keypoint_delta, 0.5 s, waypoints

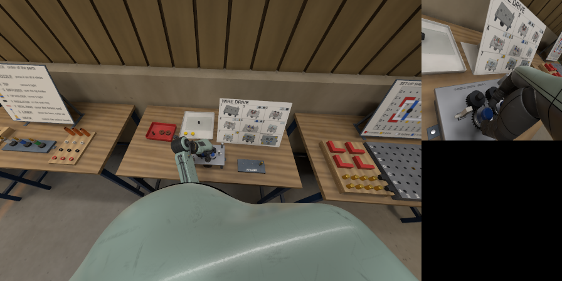R -47 771 425, 0 100 0, 82 0 58, 16, tips 19 32 148, 20 81 150, 8 52 84, -14 49 75. Base. Head -26 56. Camera 888, 0 83 56, 100 0 0

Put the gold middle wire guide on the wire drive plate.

R550458496512500504486500492t501505500i500495500m500501506r501499504 B500500500 E501500
